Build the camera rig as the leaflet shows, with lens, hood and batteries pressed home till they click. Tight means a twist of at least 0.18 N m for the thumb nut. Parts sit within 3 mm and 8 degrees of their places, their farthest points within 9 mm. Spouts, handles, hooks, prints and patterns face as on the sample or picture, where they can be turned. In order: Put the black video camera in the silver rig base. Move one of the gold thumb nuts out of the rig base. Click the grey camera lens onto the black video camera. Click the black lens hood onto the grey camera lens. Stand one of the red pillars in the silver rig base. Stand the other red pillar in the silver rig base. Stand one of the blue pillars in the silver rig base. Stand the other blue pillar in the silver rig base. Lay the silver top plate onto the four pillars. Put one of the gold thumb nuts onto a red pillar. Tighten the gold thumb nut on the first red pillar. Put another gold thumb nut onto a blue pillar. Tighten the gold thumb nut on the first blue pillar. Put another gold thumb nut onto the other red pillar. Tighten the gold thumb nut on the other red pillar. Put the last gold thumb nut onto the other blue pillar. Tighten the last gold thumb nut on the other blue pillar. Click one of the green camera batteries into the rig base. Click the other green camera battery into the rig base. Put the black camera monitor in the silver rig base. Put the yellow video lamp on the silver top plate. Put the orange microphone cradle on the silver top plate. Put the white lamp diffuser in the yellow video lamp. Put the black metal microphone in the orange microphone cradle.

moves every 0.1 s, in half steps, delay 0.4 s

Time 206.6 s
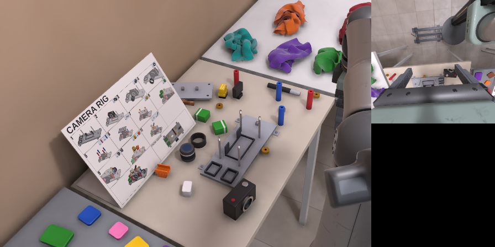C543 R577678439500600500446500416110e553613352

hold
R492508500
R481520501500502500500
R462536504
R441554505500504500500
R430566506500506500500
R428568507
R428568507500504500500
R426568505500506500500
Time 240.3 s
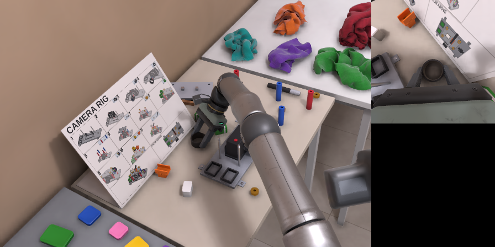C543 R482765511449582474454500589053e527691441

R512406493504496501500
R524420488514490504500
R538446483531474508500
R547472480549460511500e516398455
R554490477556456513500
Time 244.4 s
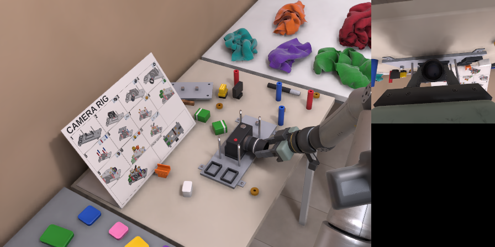C543 R534756490432558544446500416053e586648415

R485500508
R493500504
R498500499
R501498498
R503498497501500502500
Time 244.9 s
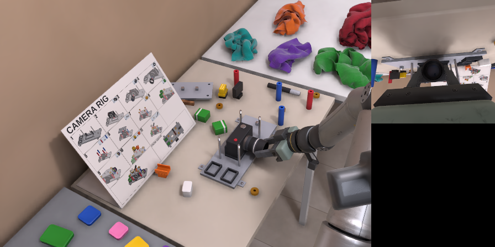C543 R534756490432559544446500416052e586647415

R505498497
hold
hold
R500498500
R500500500
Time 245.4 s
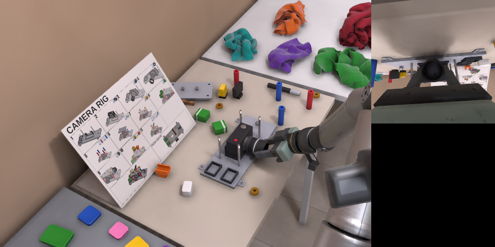C543 R534756489431558544446500416052e587648414

hold
R500500500500500500510
R500500500500500500509
hold
R500500500
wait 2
R513488491
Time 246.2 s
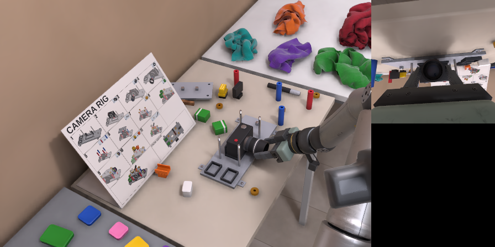C543 R534756489431558544446500416061e587648415

R526472482
R528442483
R522418487
R510408492
R502412499
R499436502
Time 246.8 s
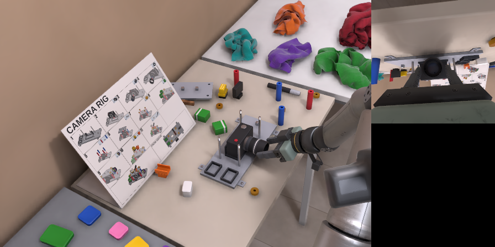C543 R537752487431557544446500416061e586642409

R500462500
R500484500
R500494500
hold
hold
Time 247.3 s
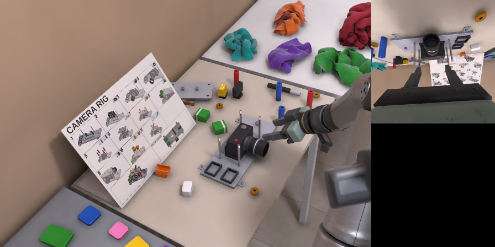C543 R539731486431558544446500416061e578630398

hold
B500496500
B500488500
B500479500
B500471500
B500464500
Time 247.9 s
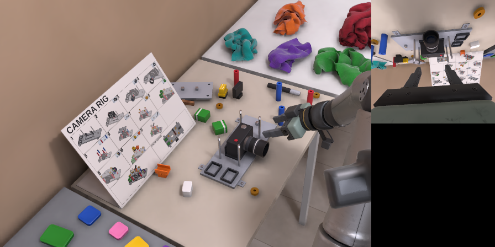C543 R540729486431557544446500416061e578630398

B500457500
B501450499
B501445499
B500440500
B500436500
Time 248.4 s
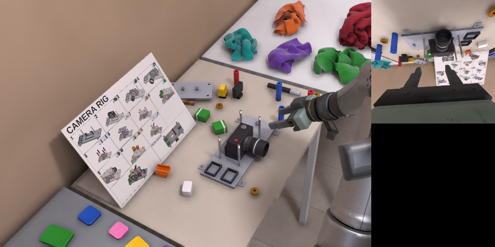C543 R548729498431557544446500416061e587630412

B500434500
B501432499
B501431499
B500432500
B500433500
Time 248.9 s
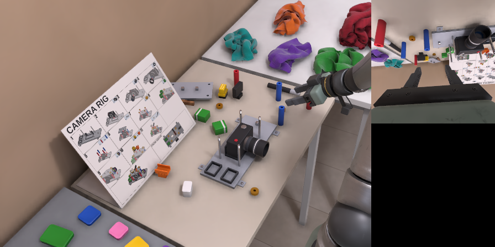C543 R565729526431557544446500416061e606630441

B501436499
B501439499
B500443500
B500448500
B501454500
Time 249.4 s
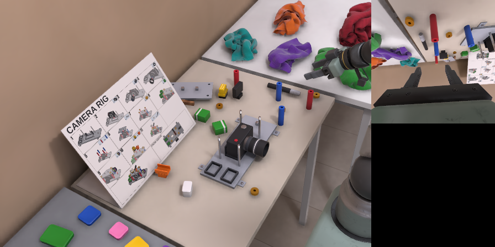C543 R586729558431557544446500416061e626630473

B501461500
B500468500
B500476500
B500485500
B500493500
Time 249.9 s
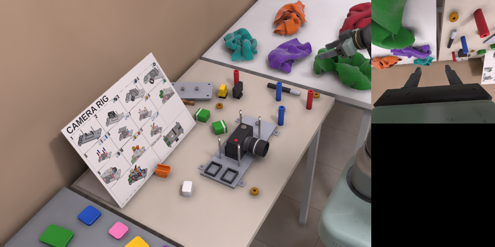C543 R602729583431557544446500416061e641630496

hold
hold
R500500500
hold
hold
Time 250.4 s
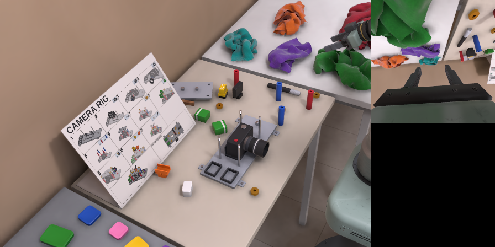C543 R607729591431557544446500416061e645630502

R484502500497502497476
R463506498492502492500
R436508499488504484500
R418510498483508479500
R405512497480508476500
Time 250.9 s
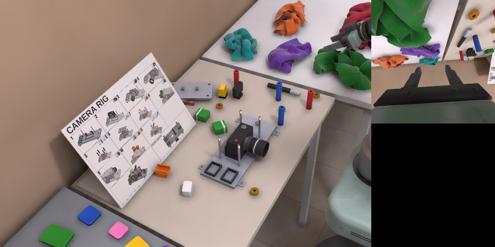C543 R606730591432558544445499416056e644630502

R404512497480508476500
R404512497480508476500
R404510495479508478500
R404510497479508478500
R404512497480508476500
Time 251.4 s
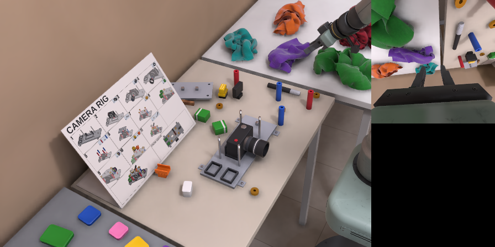C543 R583733590447577537440497420037e626626503

R404512495480508476500
R405510493480510476500
R402510494480510476500
R402510494479508478500
R404510495479508478500
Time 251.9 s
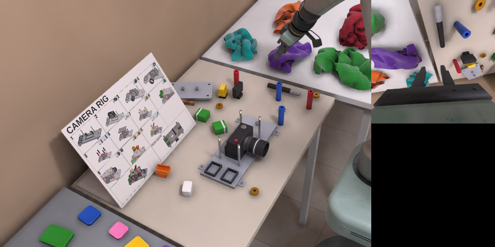C543 R557736588469592523434497425037e598629505

R408510494481508478500
R417516494483506479500
R435522495486506484500
R461526498492504492500
R488524499
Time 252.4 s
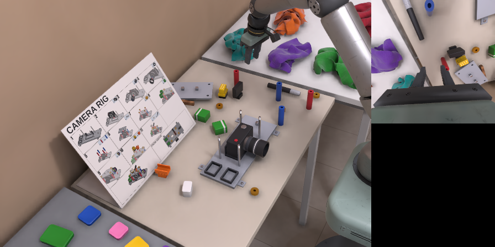C543 R531738586492599506428499431037e573643509

R500514500
hold
hold
hold
hold
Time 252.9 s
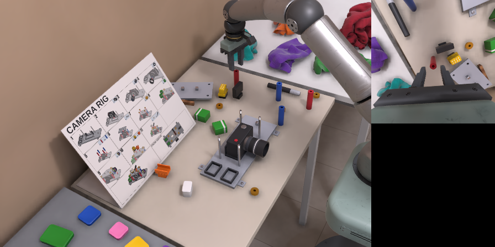C543 R521744585500600500426500433037e564653512

R498514499
R498530499
R498542499
R500544500
R500536500
R500522500
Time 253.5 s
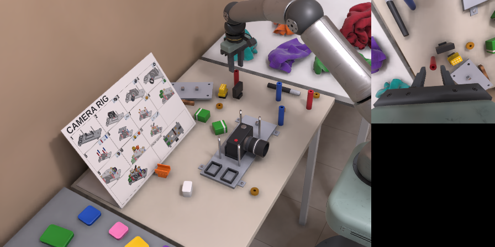C543 R521747585500600500426500433037e564655513

R500512500
R500508500
hold
hold
R500500500500500500477
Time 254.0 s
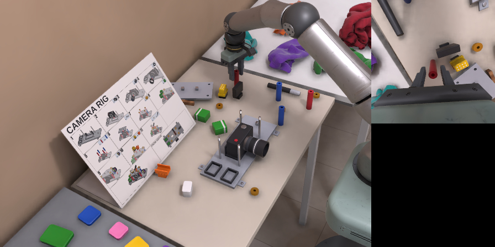C543 R521755585500600500426500433037e563658515

hold
hold
hold
hold
R500500500500500500494
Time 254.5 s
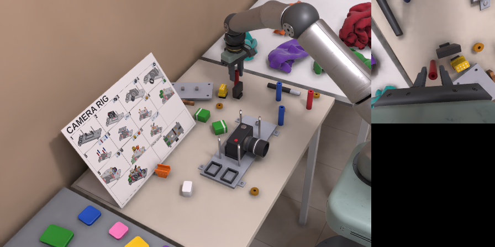C543 R521756585500600500426500433020e562658515

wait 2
R500480500
R499458498
R494428490
R488408482
R485404465
R486416446
R490444423
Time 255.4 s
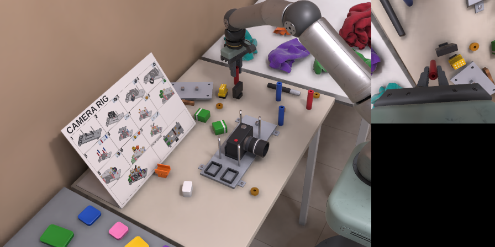C543 R521747584500600500426500433020e564654513

R495470405
R495484397
R496488393
R496492393
R496492393
